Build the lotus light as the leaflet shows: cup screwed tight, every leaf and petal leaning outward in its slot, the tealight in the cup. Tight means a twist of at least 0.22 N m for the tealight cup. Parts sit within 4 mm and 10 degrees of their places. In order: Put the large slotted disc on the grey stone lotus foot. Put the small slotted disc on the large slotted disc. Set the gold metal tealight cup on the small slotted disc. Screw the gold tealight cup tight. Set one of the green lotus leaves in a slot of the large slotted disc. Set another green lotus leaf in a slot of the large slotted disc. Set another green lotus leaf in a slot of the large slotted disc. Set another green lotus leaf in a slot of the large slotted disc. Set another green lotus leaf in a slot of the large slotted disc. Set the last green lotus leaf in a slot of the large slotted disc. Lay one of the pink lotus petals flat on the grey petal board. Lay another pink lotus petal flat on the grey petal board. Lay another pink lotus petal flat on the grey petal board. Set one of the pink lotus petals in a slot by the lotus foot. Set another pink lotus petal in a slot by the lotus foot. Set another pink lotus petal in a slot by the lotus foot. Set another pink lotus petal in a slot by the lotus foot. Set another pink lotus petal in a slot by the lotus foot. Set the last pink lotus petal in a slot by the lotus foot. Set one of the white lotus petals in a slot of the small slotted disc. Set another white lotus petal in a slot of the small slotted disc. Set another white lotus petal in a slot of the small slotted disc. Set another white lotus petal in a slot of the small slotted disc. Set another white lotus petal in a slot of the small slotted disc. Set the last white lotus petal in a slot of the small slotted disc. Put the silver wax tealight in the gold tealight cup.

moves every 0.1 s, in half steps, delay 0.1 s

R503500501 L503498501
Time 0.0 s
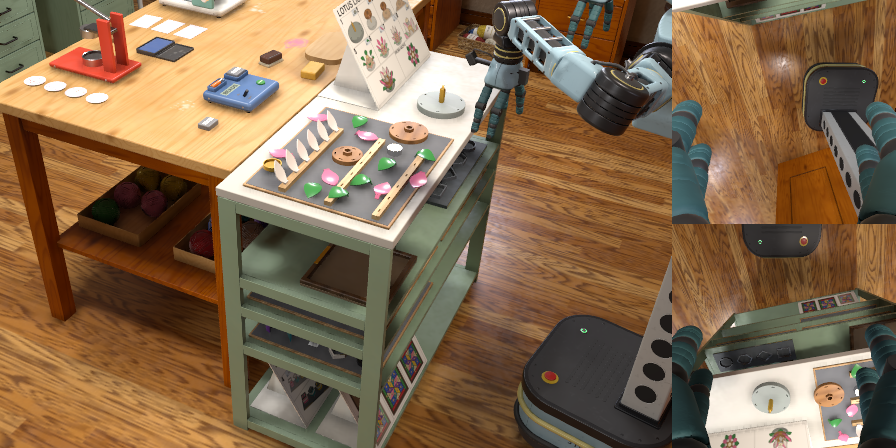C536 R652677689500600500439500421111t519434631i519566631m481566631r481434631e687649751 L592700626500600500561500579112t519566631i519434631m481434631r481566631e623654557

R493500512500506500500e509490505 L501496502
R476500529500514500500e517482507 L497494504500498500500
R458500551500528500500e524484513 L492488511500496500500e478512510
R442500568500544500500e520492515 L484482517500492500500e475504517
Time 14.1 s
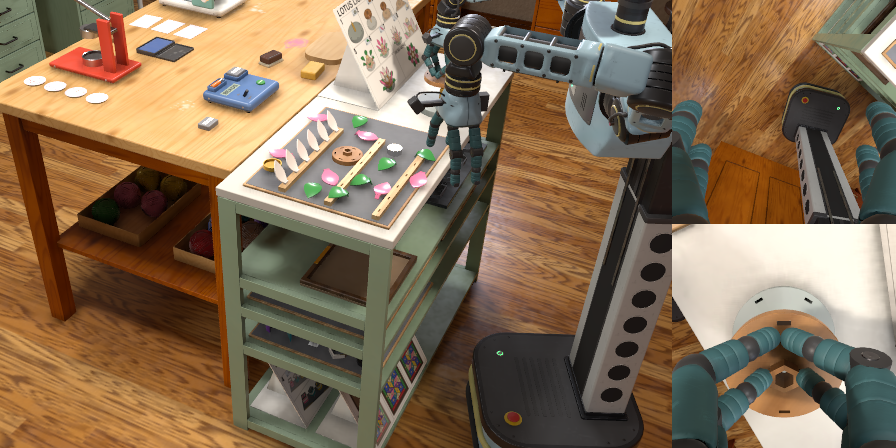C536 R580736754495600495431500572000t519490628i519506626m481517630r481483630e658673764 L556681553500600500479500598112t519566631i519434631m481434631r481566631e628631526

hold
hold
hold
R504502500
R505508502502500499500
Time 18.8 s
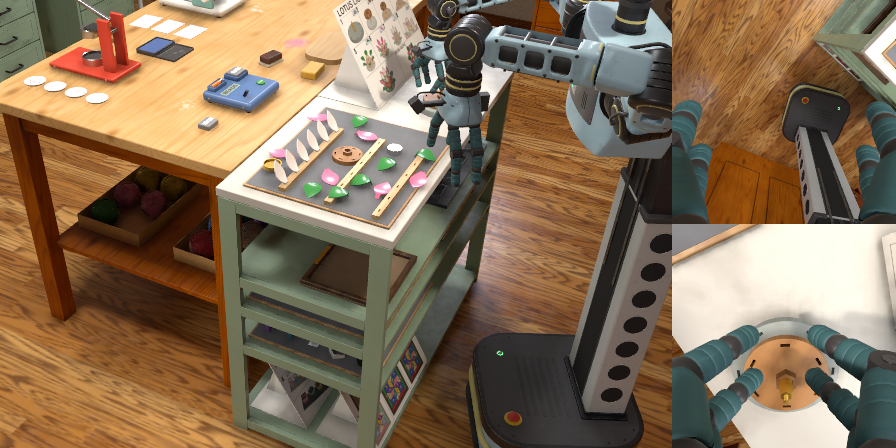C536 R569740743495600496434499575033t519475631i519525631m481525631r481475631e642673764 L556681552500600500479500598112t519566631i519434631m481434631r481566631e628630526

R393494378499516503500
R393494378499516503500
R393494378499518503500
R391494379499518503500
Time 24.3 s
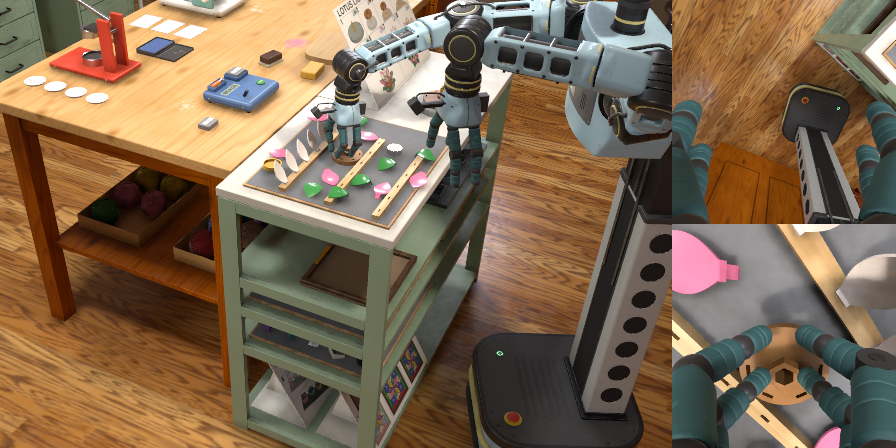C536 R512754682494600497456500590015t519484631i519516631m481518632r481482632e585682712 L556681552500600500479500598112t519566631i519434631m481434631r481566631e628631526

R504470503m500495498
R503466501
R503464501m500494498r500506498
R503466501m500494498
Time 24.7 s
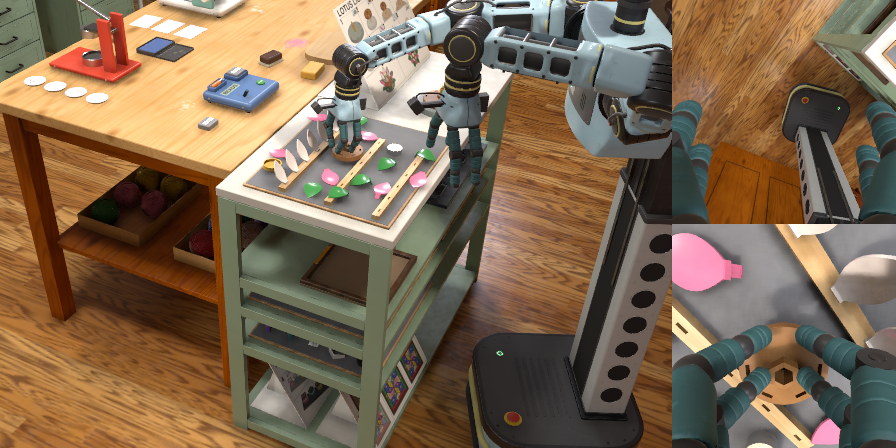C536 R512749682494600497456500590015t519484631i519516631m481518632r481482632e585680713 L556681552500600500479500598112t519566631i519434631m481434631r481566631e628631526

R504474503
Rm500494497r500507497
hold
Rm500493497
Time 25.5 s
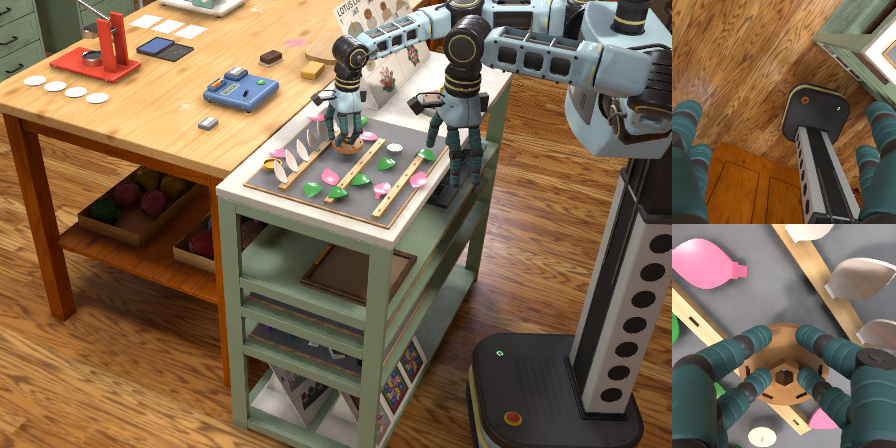C536 R512746682494600497456500590015t519484631i519516631m481518631r481483631e585678714 L556681552500600500479500598112t519566631i519434631m481434631r481566631e628631526

R532476535
R558474561500496500500m500491498e533472593
R581476586500492500500r500509498e552472619
R601480605499490498500r500509497
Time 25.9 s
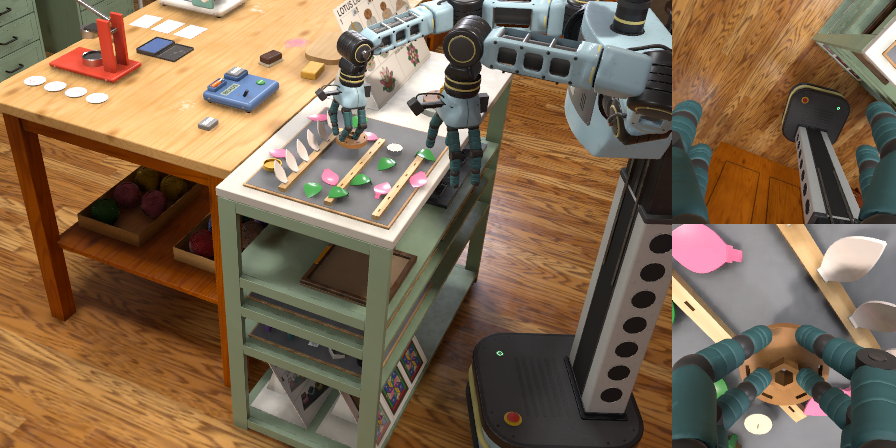C536 R517743688493600497455500589015t519484631i519516631m481517631r481482631e590675727 L556681552500600501479499598112t519566631i519434631m481434631r481566631e628631526

R612482615499488498500m500491497r500510497
R617482619499486498500
R618482621499484498500
R616482622499482498500m500490497r500510497
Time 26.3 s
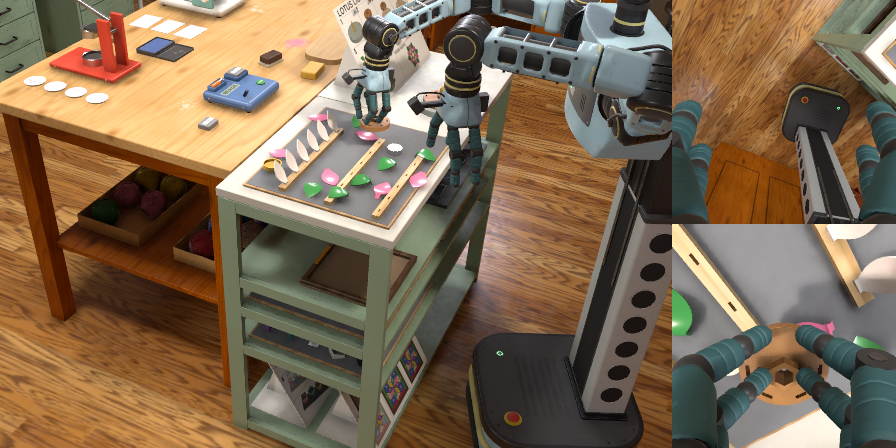C536 R534740706493600497449499586015t519484631i519516631m481517631r481482632e606672748 L556681552500600501479500598112t519566631i519434631m481434631r481566631e628631526

R616482622498482496500r500511497
R618482621501482497500r500511496
R618482621501482497500m500490496
R614482618501482497500m500489496r500511496
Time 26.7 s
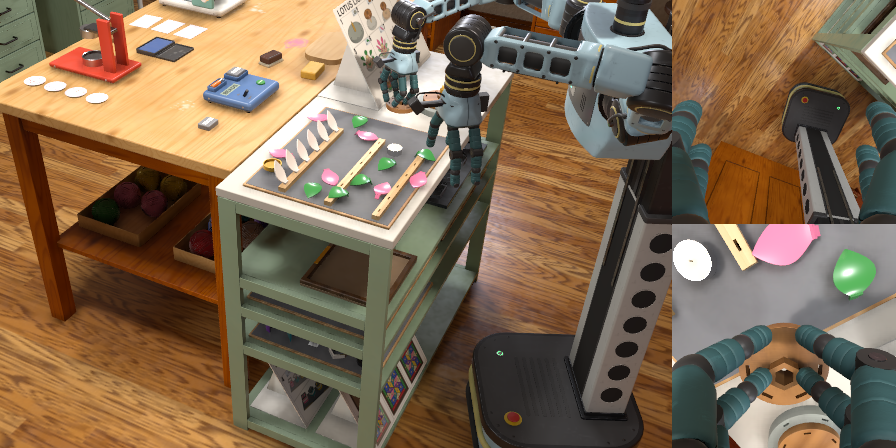C536 R552737725493600495441499581015t519484631i519516631m481517632r481483632e628672761 L556681552500600501479500598112t519566631i519434631m481434631r481566631e628631526

R610482614501484497500r500511496
R602484606501486497500
R592486596501490497500
R580488584501492497500m500488496r500512496
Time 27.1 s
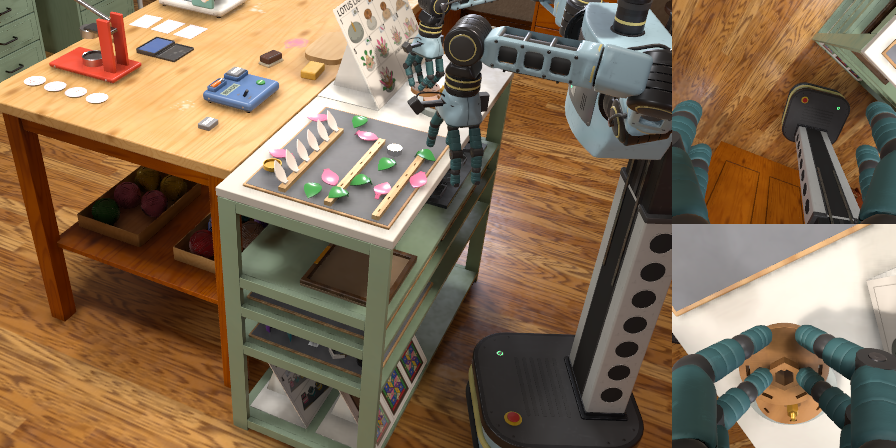C536 R569734743493600495434499575015t519484631i519516631m481517631r481483631e649673764 L556681552500600500479500598112t519566631i519434631m481434631r481566631e628631526

R569494569
R550508549499496498500m500488495
R532520529r500512495
R516520515m500487495
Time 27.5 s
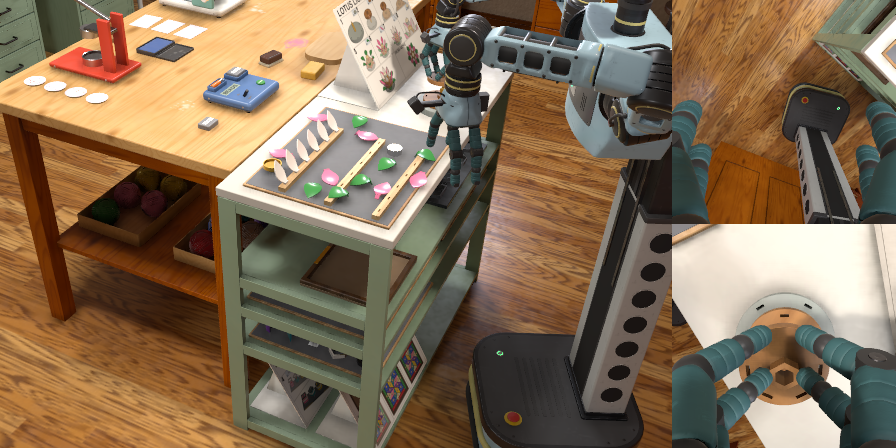C536 R580734753494600495432500573015t519484631i519516631m481517631r481483631e659673764 L556681552500600500479500598112t519566631i519434631m481434631r481566631e628631526

hold
Rr500513495
hold
Rm500487495
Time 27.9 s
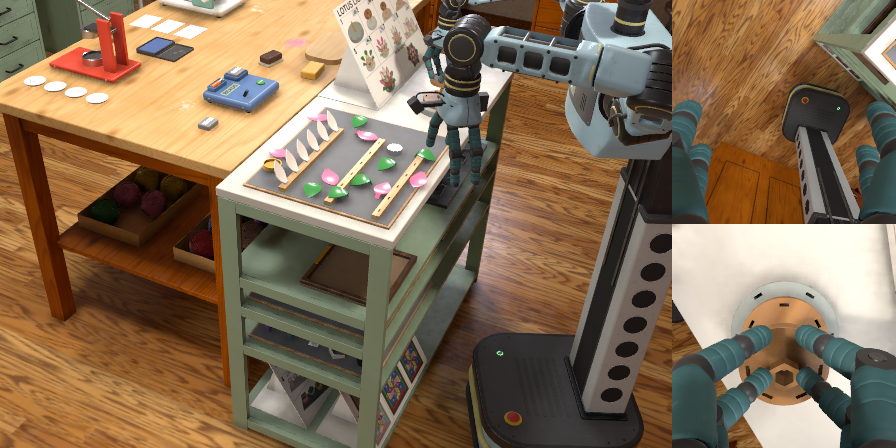C536 R581736755495600494432500573015t519484631i519516631m481517631r481483631e660673764 L556681552500600500479500598112t519566631i519434631m481434631r481566631e628631526

Rm500486495
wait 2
R500498496r500514495
hold
Rm500485495
hold
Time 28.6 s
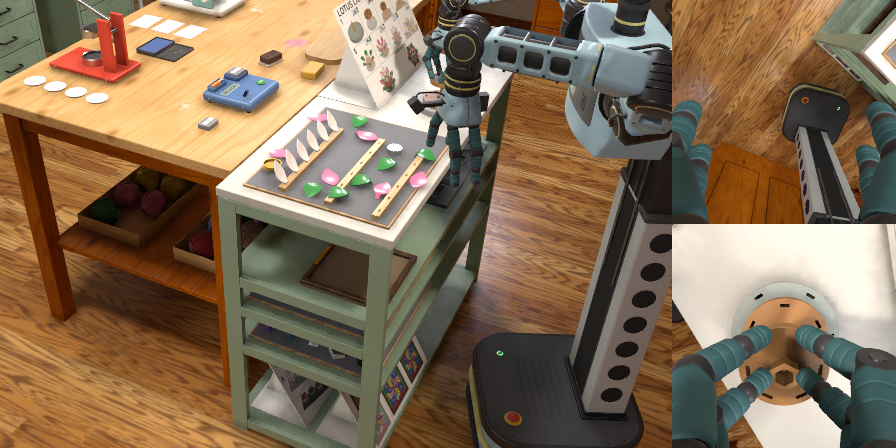C536 R581736754495600495432500573015t519484631i519516631m481517631r481483631e659673764 L556681552500600500479500598112t519566631i519434631m481434631r481566631e628631526

hold
R502502499501500502500
R500506500r500515495
R500512500
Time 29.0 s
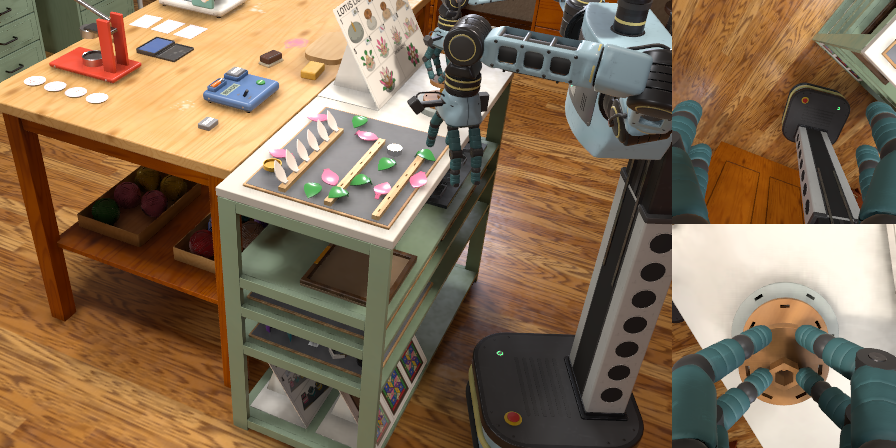C536 R581737754494600495432500573015t519484631i519516631m481517631r481483631e660673764 L556681552500600500479500598112t519566631i519434631m481434631r481566631e628631526

R500514500m500484494
R502516499
R502516499
R502516499r500516494
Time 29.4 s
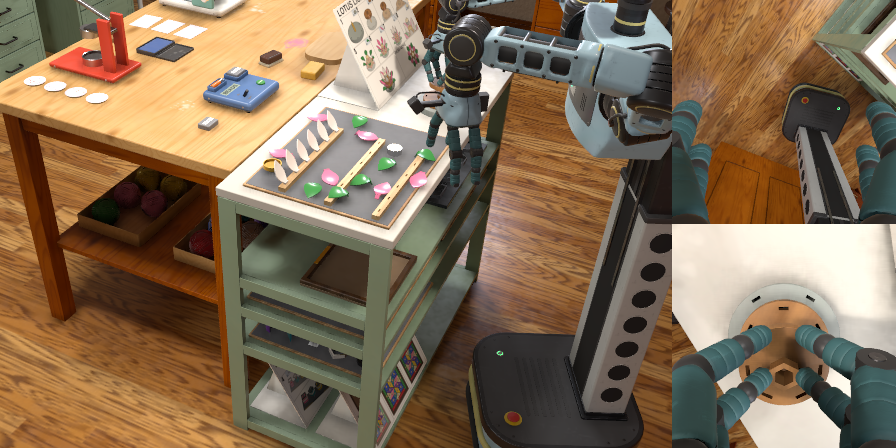C536 R580739754494600495432500573015t519484631i519516631m481517631r481483631e659673764 L556681552500600500479500598112t519566631i519434631m481434631r481566631e628631526

R502514499
R502512499
R503512501m500484494
hold
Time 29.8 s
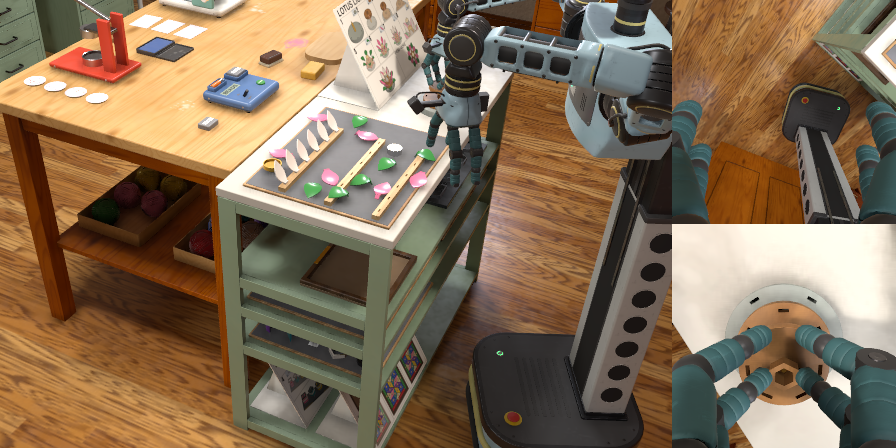C536 R580742754494600495432500573015t519484631i519516631m481517631r481483631e659673764 L556681552500600500479500598112t519566631i519434631m481434631r481566631e628631526

R502504499r500517494
Rr500517493
Rm500483493
hold
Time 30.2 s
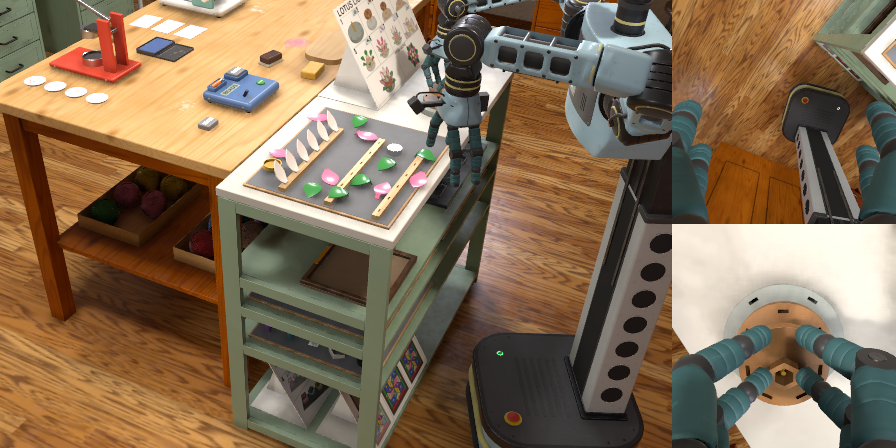C536 R580743754494600495432500573015t519484631i519516631m481517631r481483631e659673764 L556681552500600500479500598112t519566631i519434631m481434631r481566631e628631526

Rr500517493
R502504499502498499500
R502512499502496499500
R504518498500494500500r500518493
R504518498500494500500
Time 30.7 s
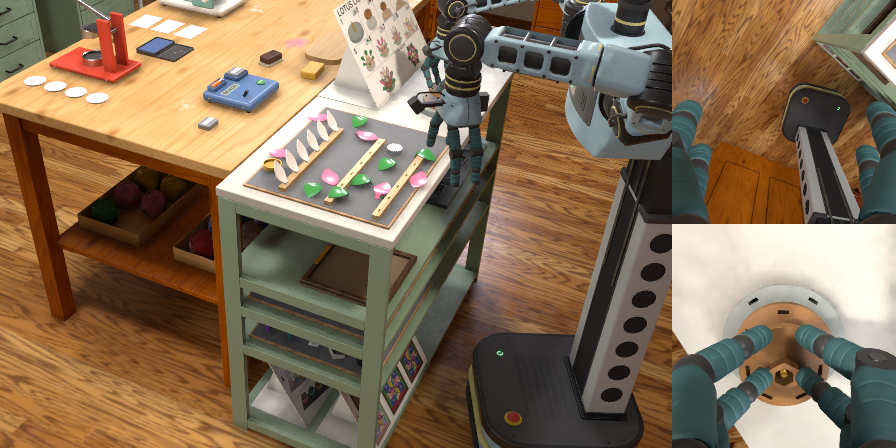C536 R580744754495600495430500572015t519484631i519516631m481517631r481483631e658673764 L556681552500600500479500598112t519566631i519434631m481434631r481566631e628631526

R504514498t500492500i500508500m500491495r500510494
R502508499501496502500m500492495r500508494
Rm500493495r500507495
Ri500503500m500494496r500506496
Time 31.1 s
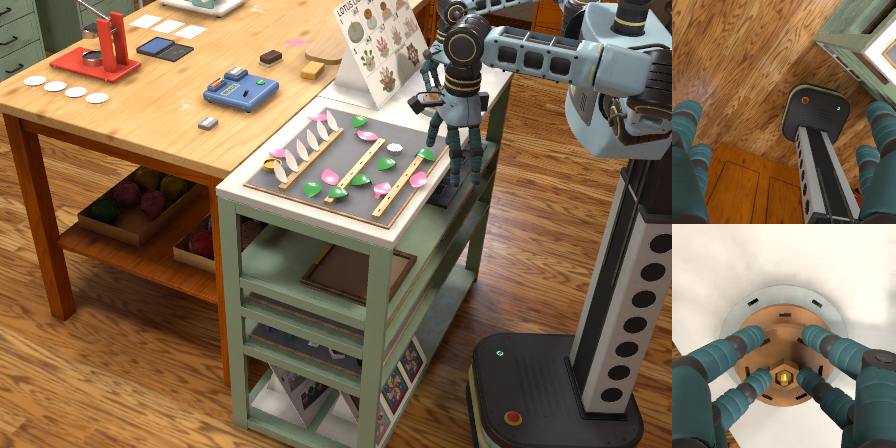C536 R581746754494600495429499570029t519477631i519523631m481517630r481482629e658673764 L556681552500600500479500598112t519566631i519434631m481434631r481566631e628631526

R502498499500500500500m500495497r500505497
Rm500496498r500504498
Rm500497499r500503499
Rm500498499r500502499
Rm500499500r500502500
Rm500500501r500501500
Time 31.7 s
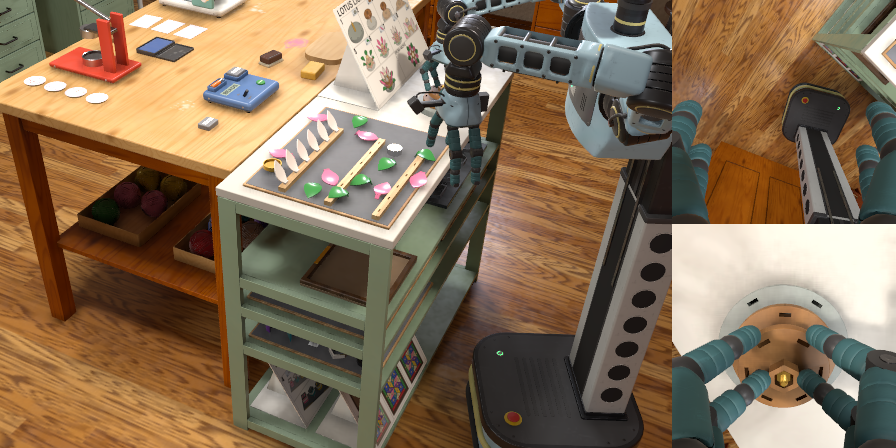C536 R581746754494600495429499570031t519476631i519523631m481518629r481482629e658673764 L556681552500600500479500598112t519566631i519434631m481434631r481566631e628631526

Rm500501501r500500501
Rm500502501r500499501
Rm500502501r500498501
Rm500503501r500497501
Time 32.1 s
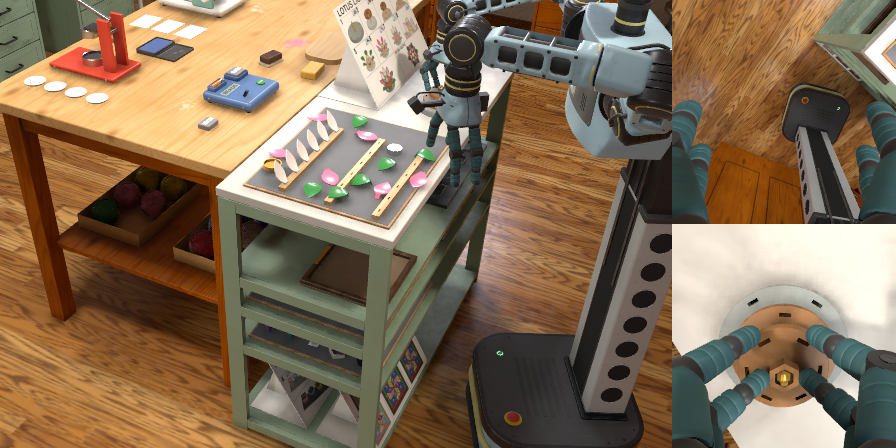C536 R580746754494600495429499570031t519476631i519523631m481519630r481481630e658673764 L556681552500600500479500598112t519566631i519434631m481434631r481566631e628631526

Rm500503501r500496501
Rm500503501
R502496499
R502474499
R502450499t500494500i500506500m500507500r500493500
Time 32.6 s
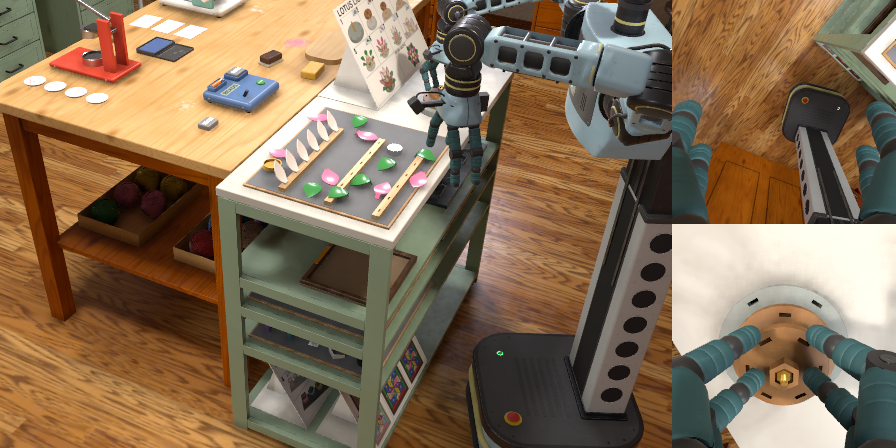C536 R581745754494600495429499570031t519476631i519523631m481523631r481477631e658673764 L556681552500600500479500598112t519566631i519434631m481434631r481566631e628631526

R503438501t500493500i500508500m500508500r500492500
R502440499
R502460499t500497500
R502478499
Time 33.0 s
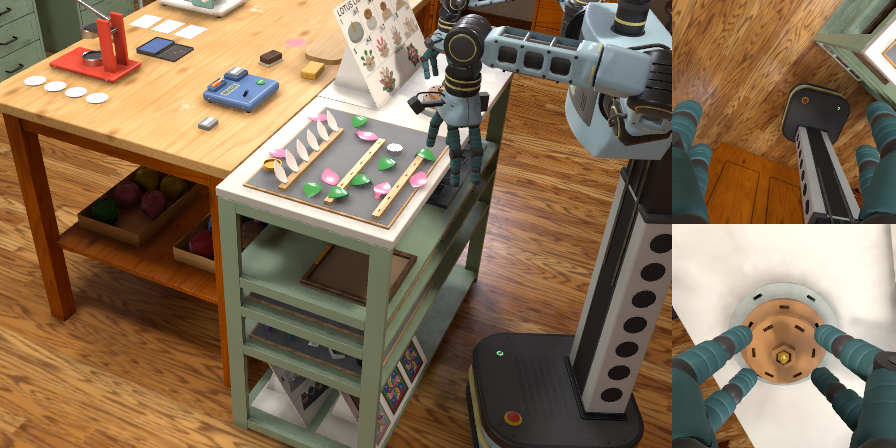C536 R581736754494600495429499570044t519470631i519530631m481530631r481470631e660673764 L556681552500600500479500598112t519566631i519434631m481434631r481566631e628631526

hold
hold
hold
hold
B504505505
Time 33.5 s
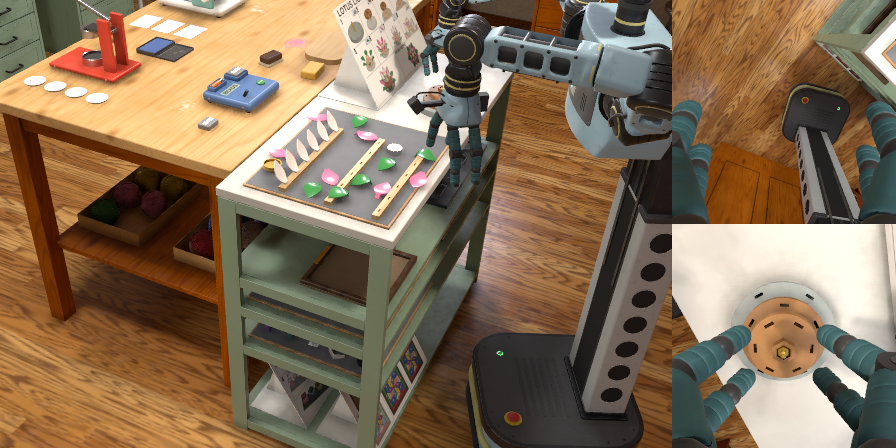C536 R581735754494600495429499570045t519469631i519531631m481531631r481469631e660673764 L556681552500600500479500598112t519566631i519434631m481434631r481566631e628631526

B512515512
B521526521
B528535529
B534543536
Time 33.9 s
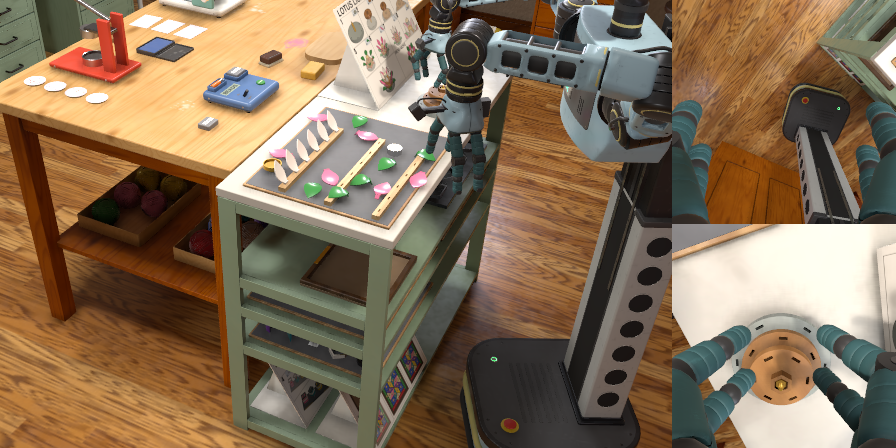C536 R567736741494600494425499566045t519469631i519531631m481531631r481469631e645673754 L554681538500600500473500596112t519566631i519434631m481434631r481566631e626631515

B538549540
B540552543
B540551543
B538549541
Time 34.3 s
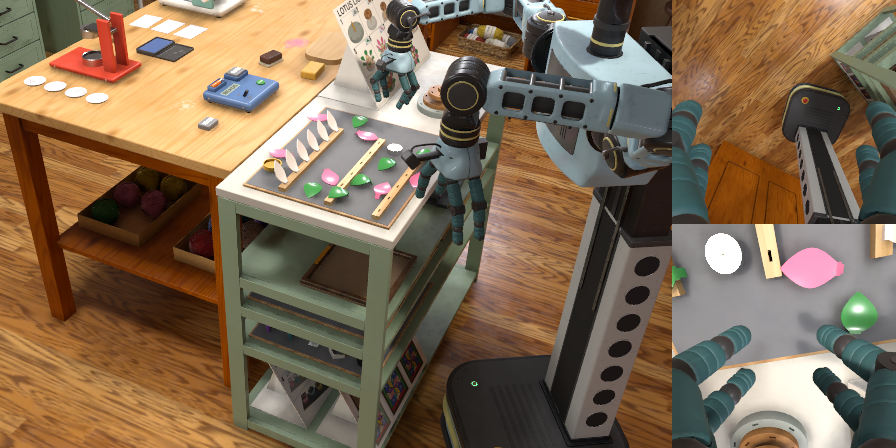C536 R538735707495600494417500556045t519469631i519531631m481531631r481469631e614673730 L549681504500600500462500592112t519566631i519434631m481434631r481566631e625631490

B535544537
B530537531
B523528523
B514518515
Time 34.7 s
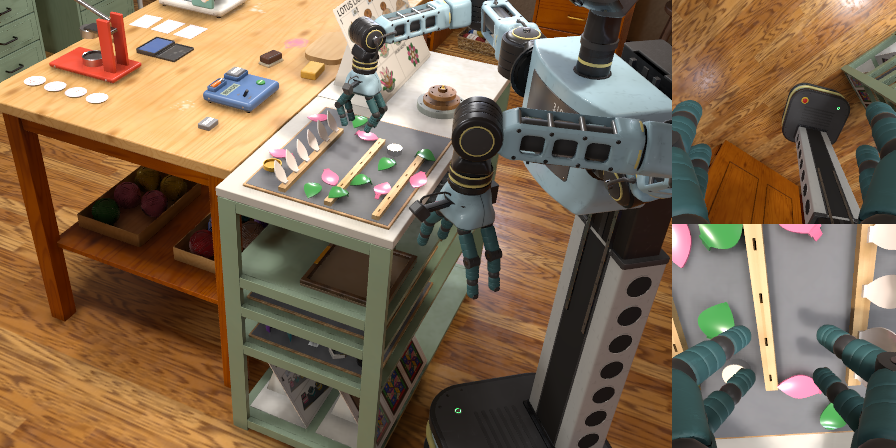C536 R519735678496600494413499549045t519469631i519531631m481531631r481469631e593673709 L549682477500600501454499589112t519566631i519434631m481434631r481566631e626631471

hold
hold
hold
hold
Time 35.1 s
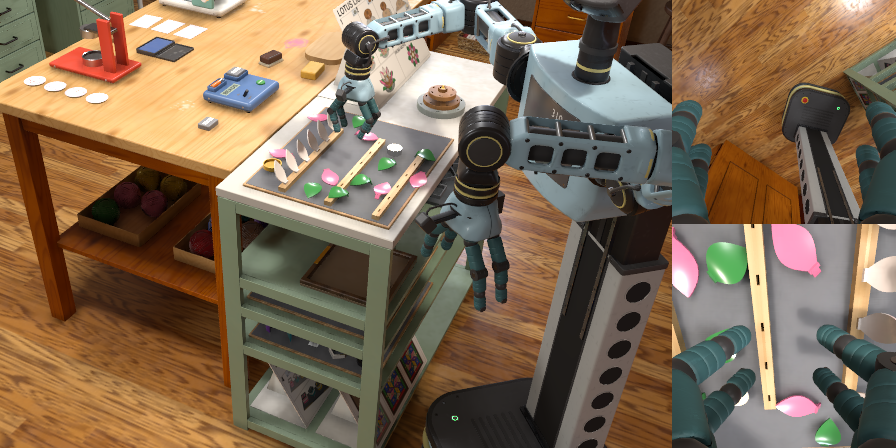C536 R518735676496600494412499548045t519469631i519531631m481531631r481469631e591673707 L550680476500600500453500588112t519566631i519434631m481434631r481566631e626631469

hold
hold
hold
hold
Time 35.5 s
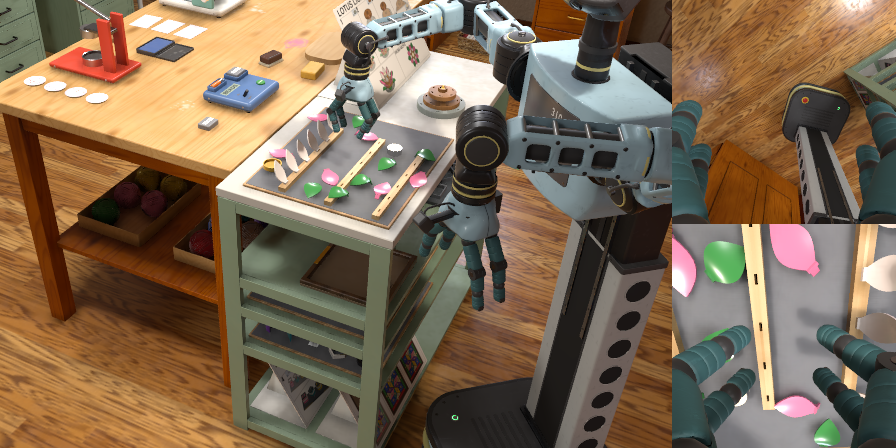C536 R517735676496600494412499548045t519469631i519531631m481531631r481469631e591673707 L549681475500600501453500588112t519566631i519434631m481434631r481566631e626631469

hold
hold
hold
hold
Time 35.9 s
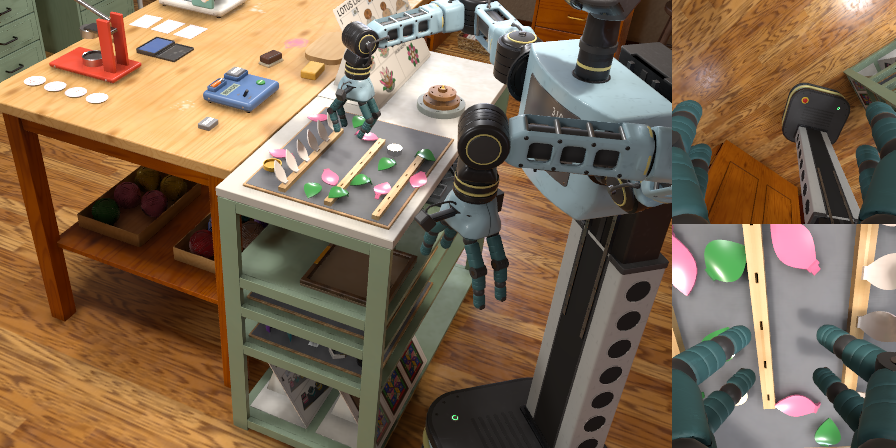C536 R518735676496600494412499548045t519469631i519531631m481531631r481469631e591673707 L550681475500600500453500588112t519566631i519434631m481434631r481566631e626631469

hold
R482488495500508500500
R461480492499520498500
R436478486501540497500
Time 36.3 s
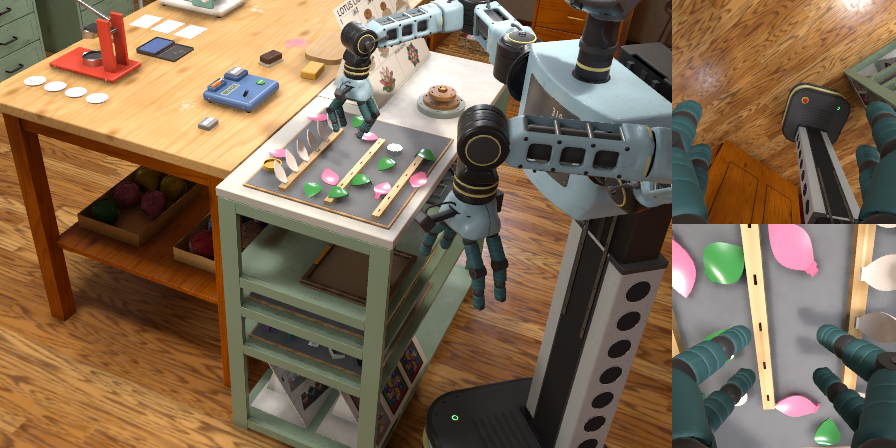C536 R515734675496600494414500551045t519469631i519531631m481531631r481469631e588673706 L550681475500600500453500588112t519566631i519434631m481434631r481566631e626631469

R422482484500556496500
R414488483502572495500
R414490483502582495500
R416494482503590496500
